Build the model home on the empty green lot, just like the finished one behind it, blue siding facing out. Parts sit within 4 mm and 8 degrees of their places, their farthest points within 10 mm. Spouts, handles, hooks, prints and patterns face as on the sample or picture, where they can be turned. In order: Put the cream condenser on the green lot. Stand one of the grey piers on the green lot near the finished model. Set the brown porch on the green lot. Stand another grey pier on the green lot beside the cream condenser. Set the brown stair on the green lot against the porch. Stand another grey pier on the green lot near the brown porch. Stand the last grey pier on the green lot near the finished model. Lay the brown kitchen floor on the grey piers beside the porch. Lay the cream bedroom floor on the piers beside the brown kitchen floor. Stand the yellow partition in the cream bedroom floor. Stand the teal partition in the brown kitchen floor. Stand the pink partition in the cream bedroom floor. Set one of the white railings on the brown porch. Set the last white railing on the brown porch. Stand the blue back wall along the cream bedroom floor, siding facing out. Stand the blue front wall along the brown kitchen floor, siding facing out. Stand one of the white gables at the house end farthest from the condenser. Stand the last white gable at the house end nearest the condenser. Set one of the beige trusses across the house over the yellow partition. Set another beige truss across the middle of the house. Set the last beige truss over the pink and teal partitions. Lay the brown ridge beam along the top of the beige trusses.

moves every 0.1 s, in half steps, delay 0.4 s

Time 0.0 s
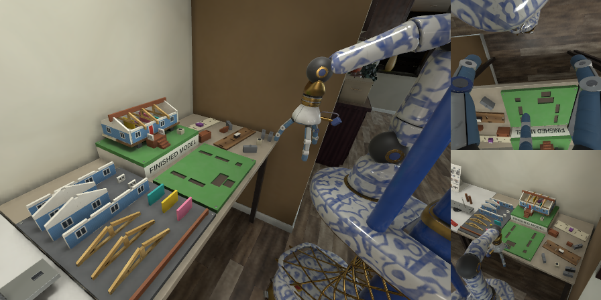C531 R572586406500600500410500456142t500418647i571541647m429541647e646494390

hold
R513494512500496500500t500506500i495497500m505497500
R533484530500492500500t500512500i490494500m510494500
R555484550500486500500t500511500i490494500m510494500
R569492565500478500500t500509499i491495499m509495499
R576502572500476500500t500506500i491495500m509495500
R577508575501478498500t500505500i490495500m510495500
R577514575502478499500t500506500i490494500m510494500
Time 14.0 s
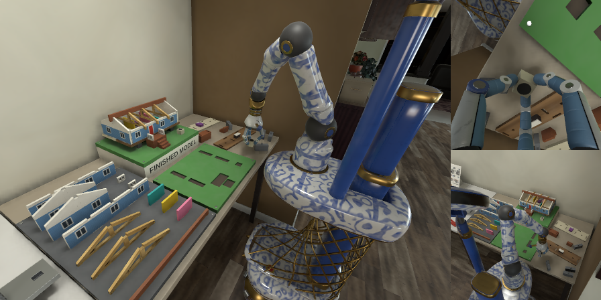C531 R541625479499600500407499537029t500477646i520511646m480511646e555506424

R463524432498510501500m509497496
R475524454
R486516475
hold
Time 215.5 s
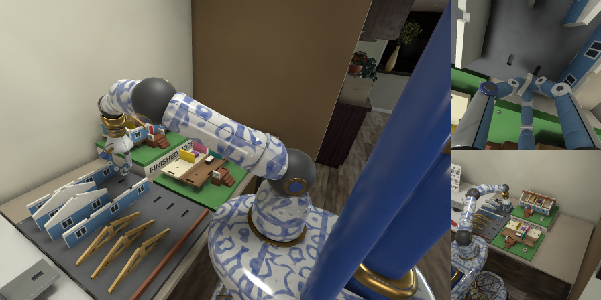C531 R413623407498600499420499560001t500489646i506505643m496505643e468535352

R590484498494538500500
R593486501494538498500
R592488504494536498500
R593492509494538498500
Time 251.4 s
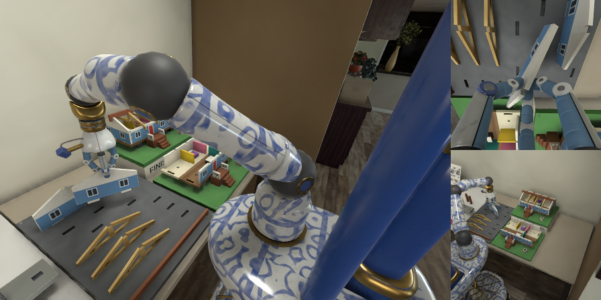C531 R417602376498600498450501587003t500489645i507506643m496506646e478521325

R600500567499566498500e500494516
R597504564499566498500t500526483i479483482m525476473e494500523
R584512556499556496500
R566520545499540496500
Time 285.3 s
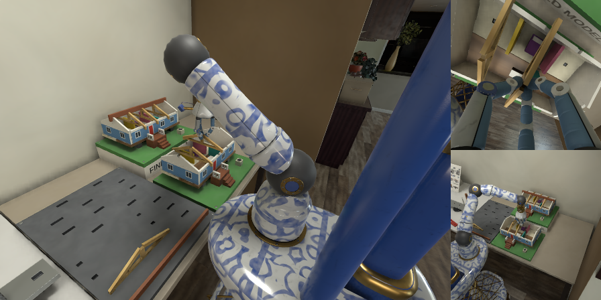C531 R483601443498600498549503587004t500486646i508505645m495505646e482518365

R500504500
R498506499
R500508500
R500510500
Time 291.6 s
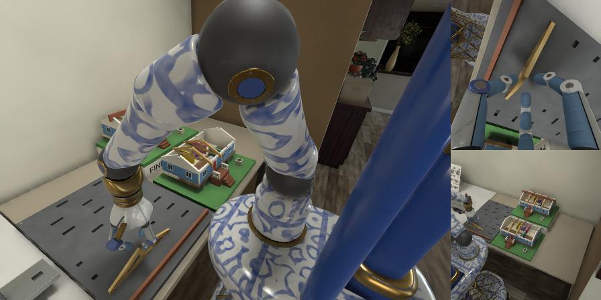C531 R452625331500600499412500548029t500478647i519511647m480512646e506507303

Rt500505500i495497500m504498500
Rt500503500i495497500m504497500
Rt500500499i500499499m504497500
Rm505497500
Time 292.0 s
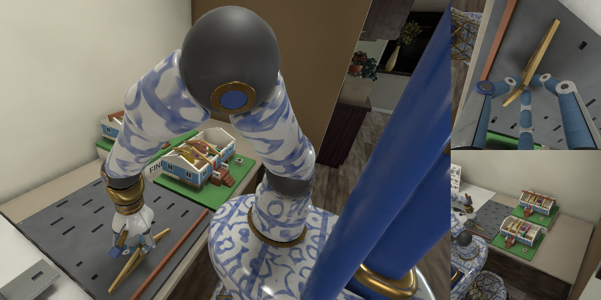C531 R452630331500600499413500549018t500484647i514508647m484509646e502510303

Rt500500499i501500499m505497499
Rm506496499
Rm506496499
Rm506496499
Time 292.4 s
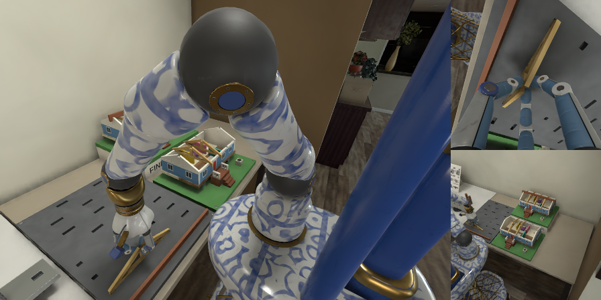C531 R452630331500600499413500548012t500486647i511507648m487508647e502510303

Rt500503499i497498499m504497497
Rt500507497i492495496m509494494
Rt500511495i488493493m513492491
Rt500512494i488493493m515491490
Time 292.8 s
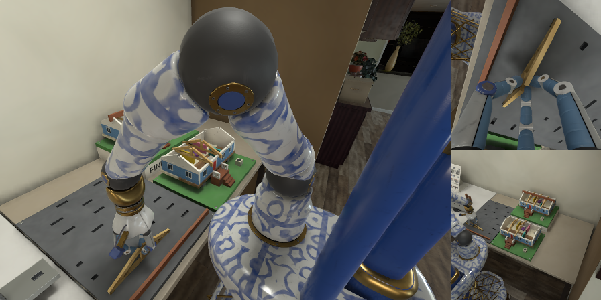C531 R452631331499600499413500548011t500485647i512507647m491506648e502510303

R500492500i490494494
R500480500m513490491
R501464504
R505450514i492494495e528478505
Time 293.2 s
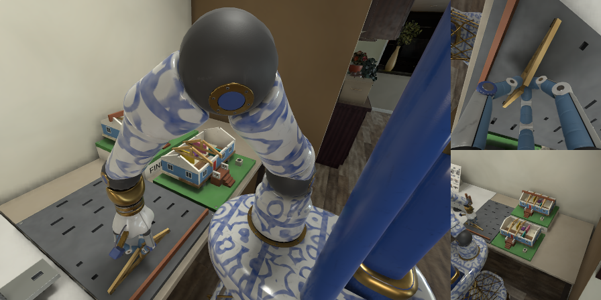C531 R452631331500600499413500548006t500486647i508505645m493505647e502510303

R510438532e533470517
R519428553e536462535
R523426575e535460547
R527434590e529464552
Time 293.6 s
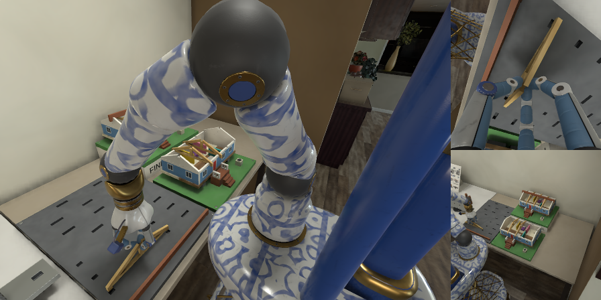C531 R452625332499600499413500548005t500487646i508505645m494505646e505508304

R531444600501502498500e521472551
R534450605501508498500m512489492
R535456609502516499500
R534464611502524499500
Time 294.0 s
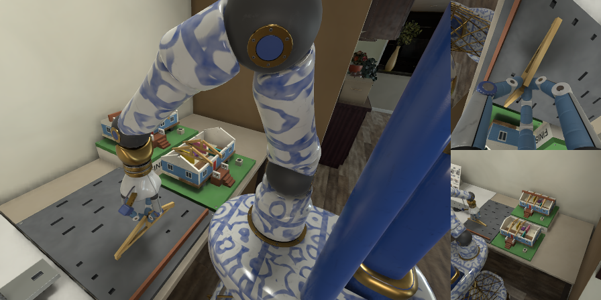C531 R456610344499600499412500548005t500487646i508505645m494505646e512500310

R535468613501534498500e483498531
R533470613500542500500e472504528
R535474613500548500500e463508529
R535478613501548498500i493493495m511488491e455512535
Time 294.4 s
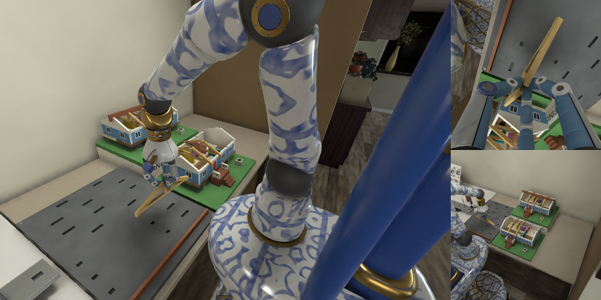C531 R463600366499600499417500555005t500487646i508505645m494505647e516495322

R535482613501550498500e449516542
R535484613500550500500e445520549
R535486615502550501500e442526559
R535490613500550500500e445532566
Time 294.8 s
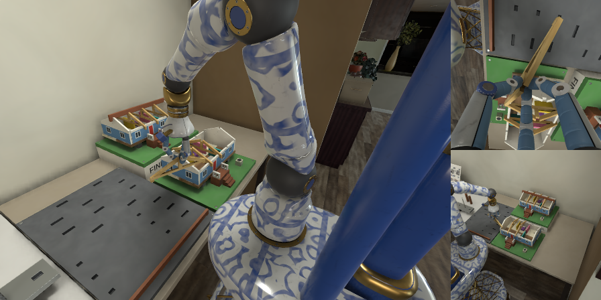C531 R470594390499600498438501578005t500487646i508505645m494505647e512495329

R537492614500554500500
R535494613500556500500
R535498613500560500500
R535504613500564500500e463554598
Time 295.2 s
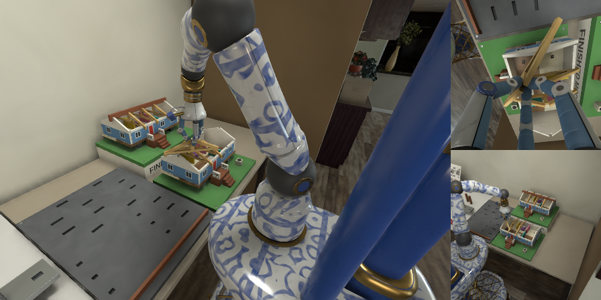C531 R478591415498600498470502595005t500486646i508505645m494505646e500499340

R536514611500562500500
R534524605501558498500
R527538582500544500500
R513550545502522501500
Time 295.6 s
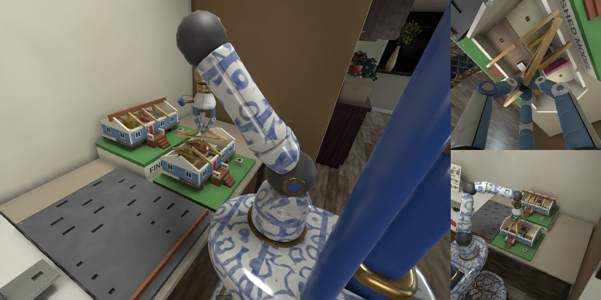C531 R485590439498600497512503599005t500486646i508505645m494505646e490508359

R503544513t500512494i493494496m510488491
R500522500
R500504500
hold
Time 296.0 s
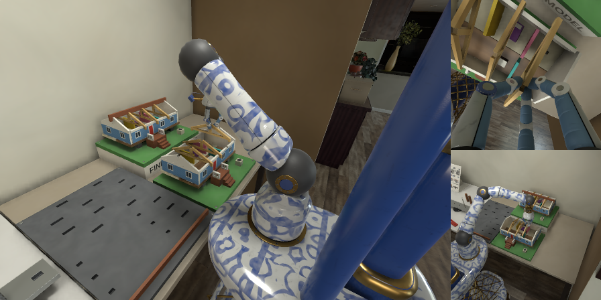C531 R492598459497600496548505588005t500486646i508505645m494505646e486521381

hold
hold
R500500500
R500504500
R500508500
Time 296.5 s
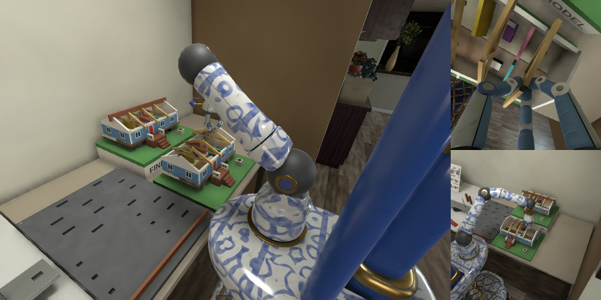C531 R492601459497600497548504588005t500486646i508505645m494504646e486522381

R501510498i494494496
R501510498e493510502
R500510500
R500512500
R500512500
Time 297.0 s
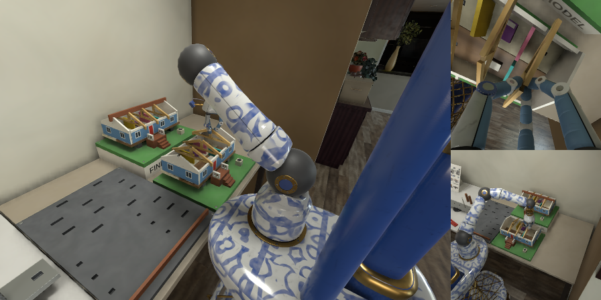C531 R492602459497600497548504588005t500486646i508505645m494504646e486522381

R500510500
R500510500
R500510500
R500510500
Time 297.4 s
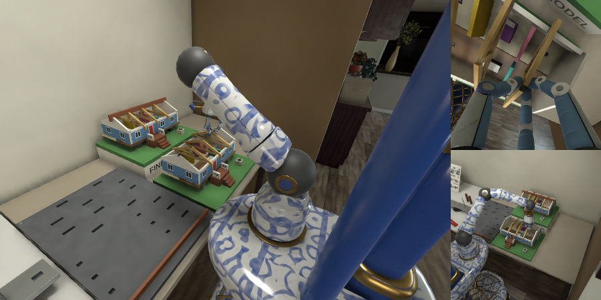C531 R492605459497600497548504588005t500486646i508505645m494504646e485524382

Rt500513494i495495497m510487492
R502502501
hold
R500502500
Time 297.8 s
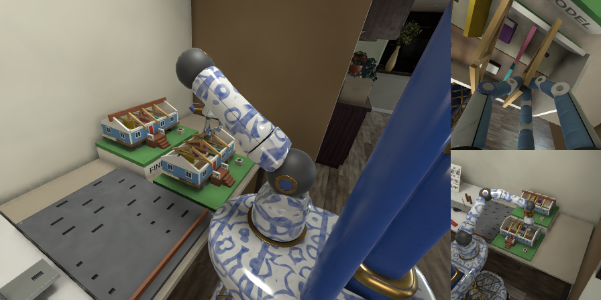C531 R492607459497600497548504588005t500486646i508505645m494504646e484525382

hold
Rt500507497i498497498m505493496
R500500500t500499500i500499500m501500500
Ri501500500m499500500
Rt500499500i502501500m498501500
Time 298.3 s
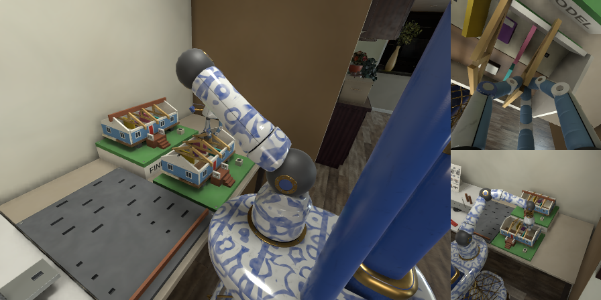C531 R492608459497600497548504588005t500486647i508505645m494504646e484525382

Rt500499500i502501500
Rt500498500i503502500m497501500
R500498500t500491500i509505501m488506500
R502494501t500489499i511506501m485508500
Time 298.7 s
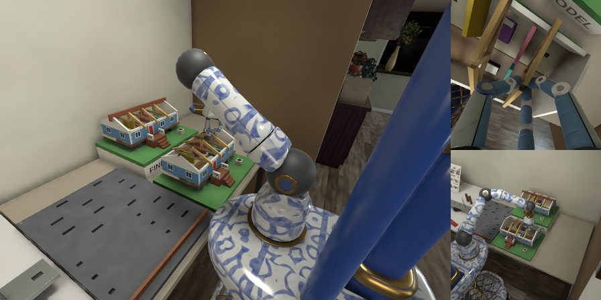C531 R492608459497600497548504588008t500484647i509505645m492505647e484525382

R502482501t500493499m489506500
R501470502t500498500
R500460494500496500500t500501500
R496456476500490500500
R493462450500482500500
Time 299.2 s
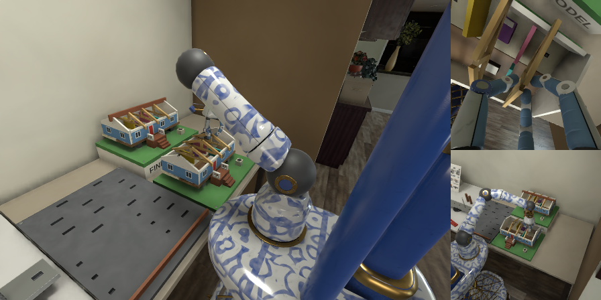C531 R492607459497600497548504588025t500476647i516509646m484510647e484525382

R490476429499472498500e499462434
R490490416499464498500e502462426
R490496414499462498500e508462425
R490500414499462498500e516462428
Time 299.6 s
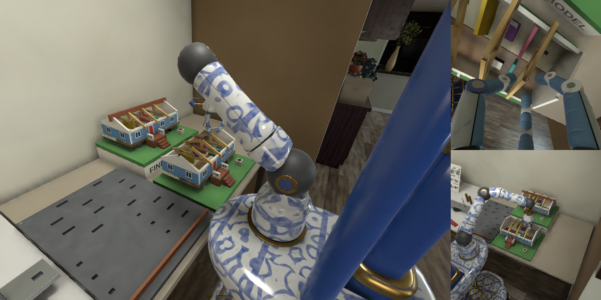C531 R492600457497600498545503589034t500475647i521512646m478513647e486521379

R489502412499460498500e520462427
R488504408498460499500e527464424
R487506405498462499500
R486508401499462498500
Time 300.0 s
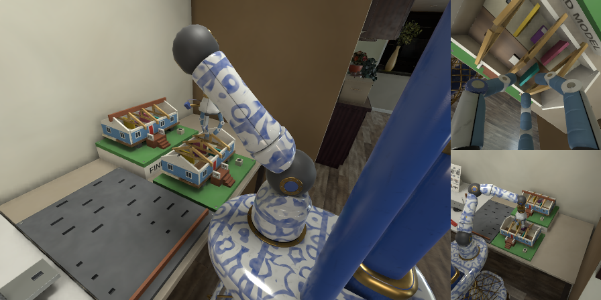C531 R490596441499600497523503597034t500475646i521512646m478513647e487512364

R486510399499462498500
R487514397499462498500
R487516397499462498500e545480434
R487518397499464498500
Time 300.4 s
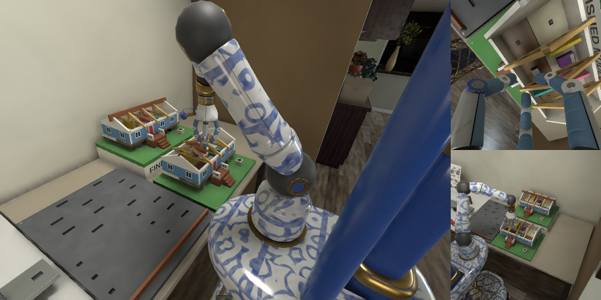C531 R487597421500600497494503600034t500475646i521512646m478513647e493504348

R487520397499462498500
R486522401497462497500
R486526401496462499500
R487528405498464499500
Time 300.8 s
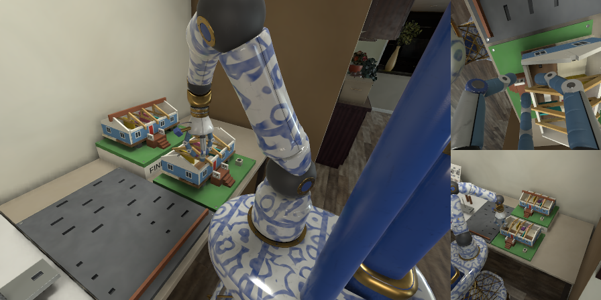C531 R484600400502600498466503594034t500475646i521512646m478513647e504498333

R489530410499462498500e526500466
R489536412499462498500e516504473
R487544411496462499500e508504479
R490552416496466499500e495510480
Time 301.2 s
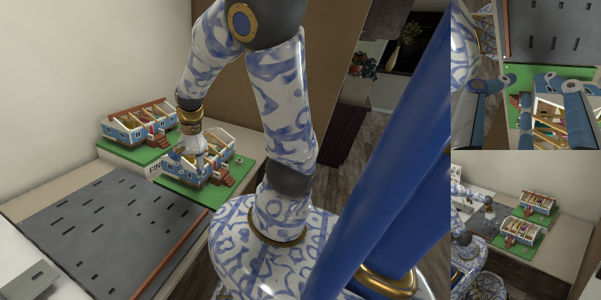C531 R482605378504600498442504581034t500475646i521512646m478513647e513496322

R490562423498472499500
R492568438498478499500
R494562461
R496544482498496501500
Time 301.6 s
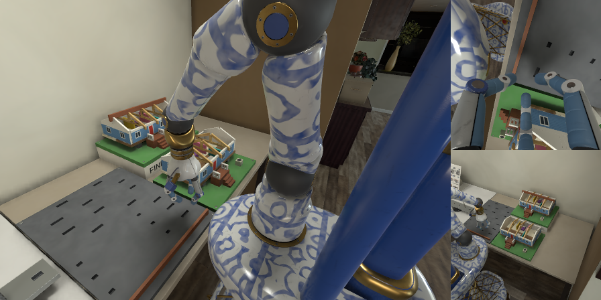C531 R479613359506600499422505562034t500475646i521512646m478513647e517496315

R500520494
hold
hold
hold
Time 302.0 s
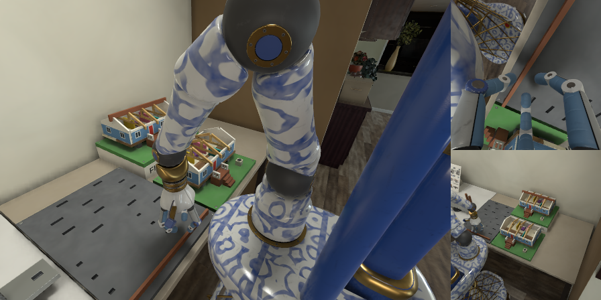C531 R478626346507600500413506549034t500475646i521512646m478513647e511501311

R498516499t500505500i497498500m504497500
R498532499501500502500
R498534499t500505500i497498500m504497500e470518496
R500528500t500505500i496498500m505497500e474516497
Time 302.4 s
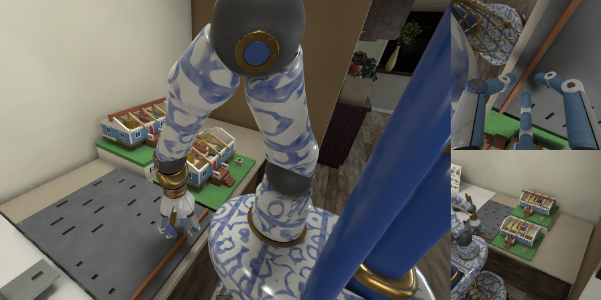C531 R478629345507600499413506548034t500475646i521512646m478513647e509502311

R500516500t500505500m505498500
Rt500505500i496498500m505497500
Rt500505500i496498500m505497500
Rt500505500i496498500m505497500
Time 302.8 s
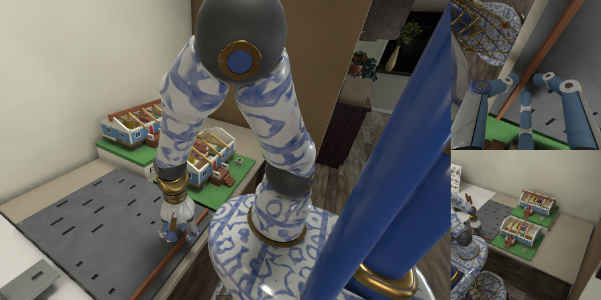C531 R477634345506600500413505548026t500479646i519511646m482510647e504504311

Rt500499500i496498500m505497499
Ri496497500m506496499
Rt500499499i501500500m506496499
Rt500508497i494496497m507495496
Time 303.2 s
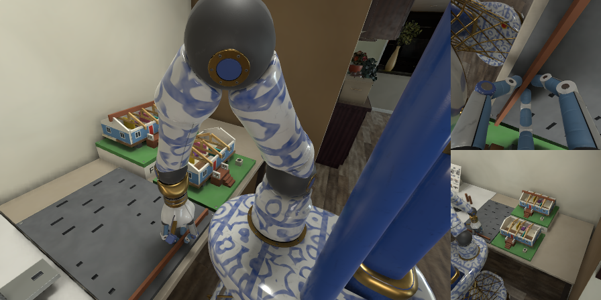C531 R477636344506600500413505548016t500485647i515509646m487508647e502505311

Rt500519491i482490488m518489487
Rt500528484i472484477m528483475
Rt500528482i472483476m528481473
R500496500i475483478m527481475
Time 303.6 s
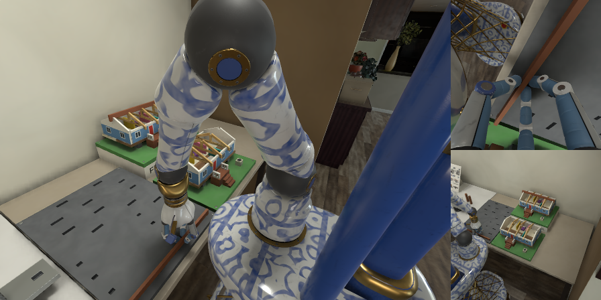C531 R477636344506600500413505548012t500483647i512507647m490506648e502505311

R500486500t500526483i476482479m526480475
R499472502i475483478m528481474
R500456506i475483477
R502444515
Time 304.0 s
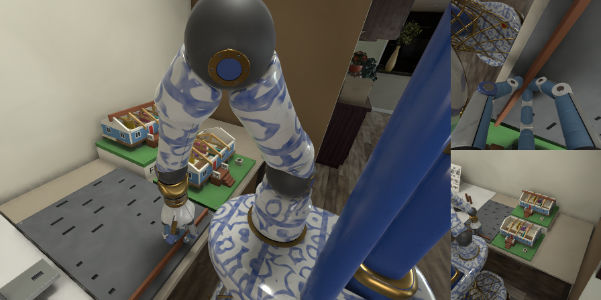C531 R477636344506600500413505548004t500488646i507506644m494506645e502505311

R503430534e551468518
R504422555e548468528
R505424574e538474535
R507432589e522480539
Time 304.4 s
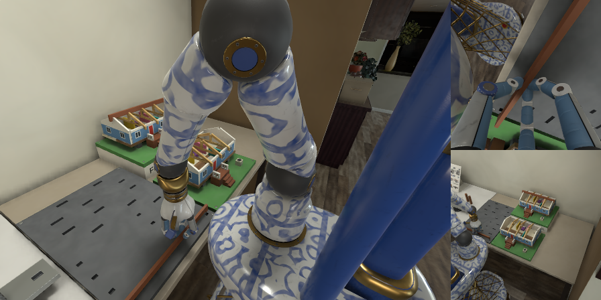C531 R477631345505600500412505548004t500488646i506506644m495506645e508502311

R507440597501500498500e506486539
R509448604e493492540
R508458606e482496543
R510462608e473500545
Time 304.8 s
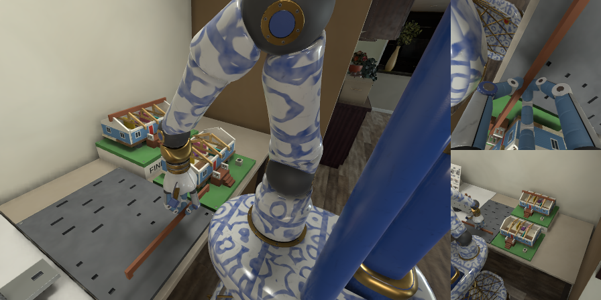C531 R478615356505600499412505548004t500488646i506506644m495506645e518495318

R507466610e465504546
R507472612e456510548
R509476612e449516550
R509480612
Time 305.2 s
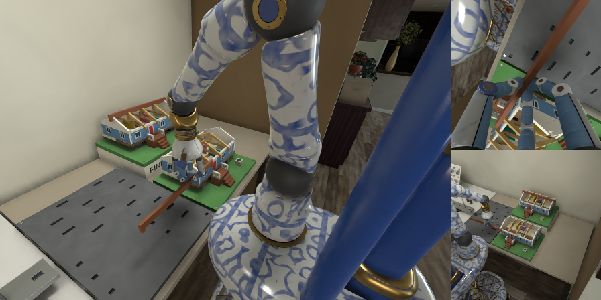C531 R480604377505600499413505548004t500488646i506506644m495506645e518493327

R509482610
R509486612
R508490614e449536571
R510492615502500499500e452542576
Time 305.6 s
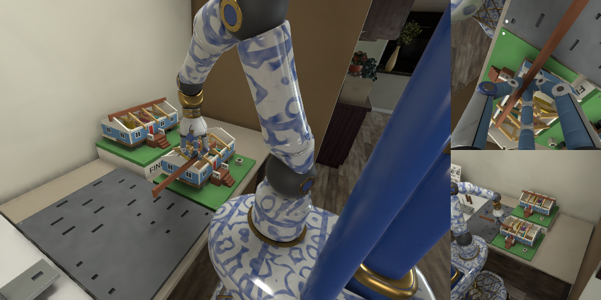C531 R481598400506600499412506548004t500488646i506506644m495506645e509495338

R509498612e461542581
R508502606e471544583
R507512587
R505516564
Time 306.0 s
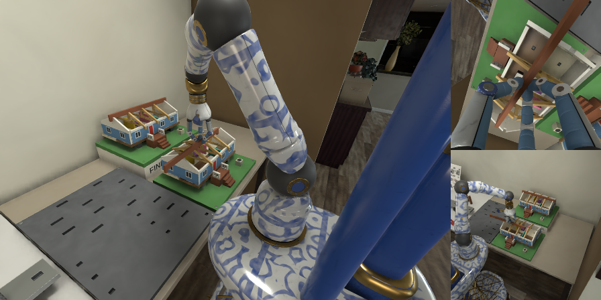C531 R483595424506600499412506548004t500488646i506506644m495506645e498501352

R503510534
hold
R500500500
hold
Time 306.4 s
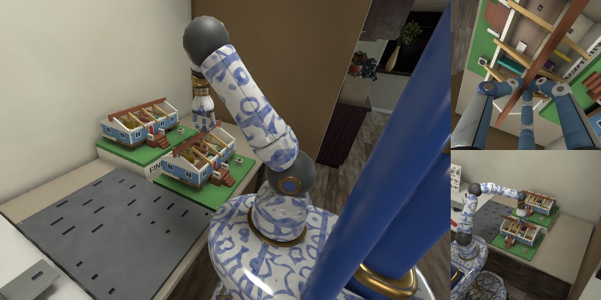C531 R485596446507600499412507548004t500488646i506506644m495506645e491510369

hold
hold
R500500500499500502500
R504504501497500503500
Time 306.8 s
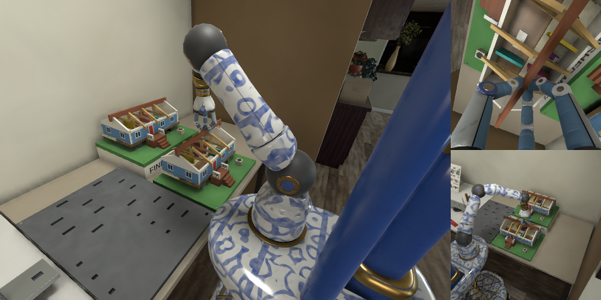C531 R485597450507600500412506548004t500488646i506506644m495506645e491512373

R504508501497502503500
R502508501498502501500
R500508500
R500510500
R500512500
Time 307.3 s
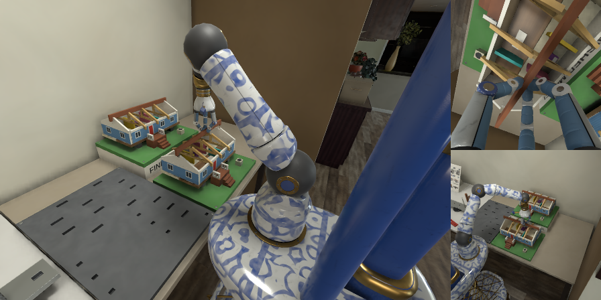C531 R485597451505600499412505548004t500488646i506506644m495506645e491512373

R500512500
R500510500
R500510500
R500510500
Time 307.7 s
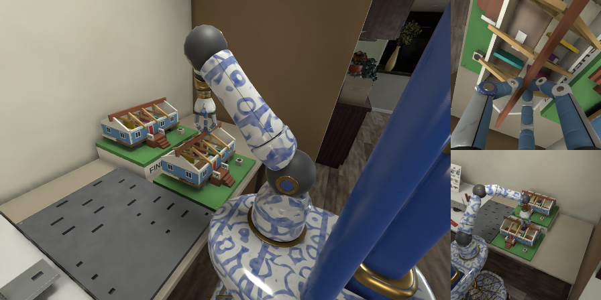C531 R486600451505600498413505549004t500488646i506506644m495506645e491513374

R500508500
hold
hold
Rt500518489i481487485m520485483
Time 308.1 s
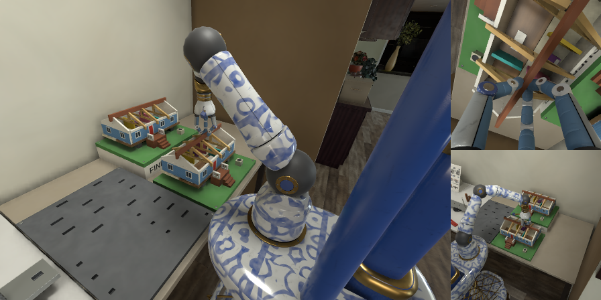C531 R486602451505600498413505549004t500488646i506506644m495506645e490514375

R500500500t500506497i494496496m506495496
Rt500499500i501500500m499500500
Rt500499500i501501500m499501500
Rt500499500i501501500m499501500
Rt500499500i501501500m499501500
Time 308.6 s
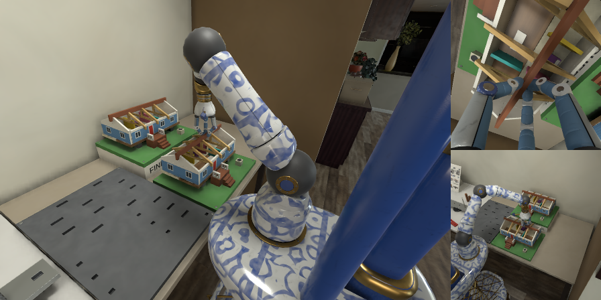C531 R486603451505600498413505549004t500488645i506507644m495507645e490514375

R500496500
R500490500t500499499m499500499
R499476502
R498468501i500499500
R498476501i501500500m498500500
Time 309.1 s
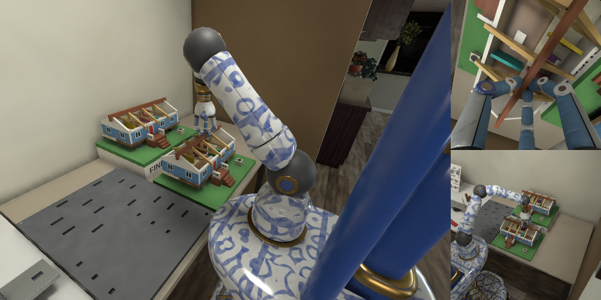C531 R486603451505600498413505549010t500485646i508508644m492508646e490514375

Rt500500501i503500501m495501501
Ri504500501
Rt500499501i504500502m496500501
Ri503500502m497500501
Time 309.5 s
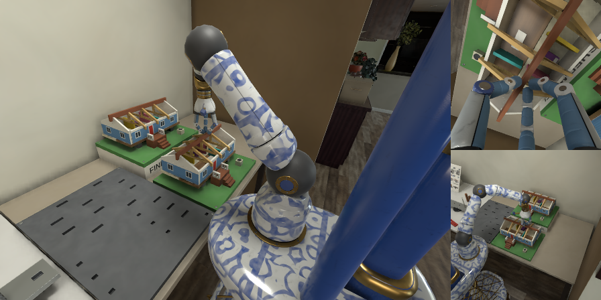C531 R485598451505600498413505549011t500484645i509508644m492508645e491513375

Ri502500501
hold
R501502498i501500500
hold
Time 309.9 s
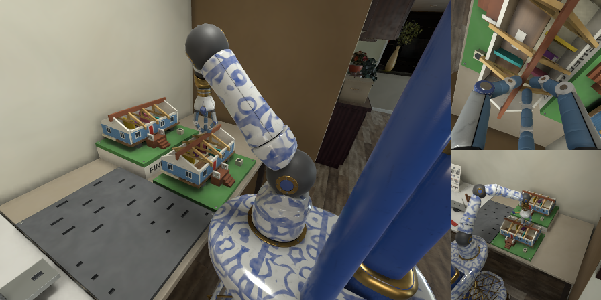C531 R485597451505600498413505549015t500484646i512508645m487509646e492512375

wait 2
R501466496t500494500i505503500m495503500e503492490
R504432493t500488500i510506500m490505500e514480481
R512410480t500484500i514508500m486508500e527466470
R519404468t500483500i516509500m484509500e536456460
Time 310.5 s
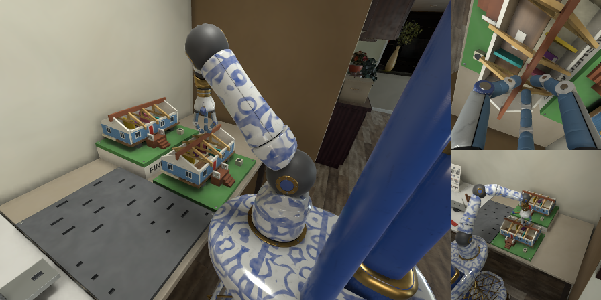C531 R485598451505600498413505549018t500483646i514508647m486509646e492512374

R529414448t500482500i517510500m483509500e543450448
R536434435t500485500i515508500m485508500
R533474439
R525508455i505503500m495503500
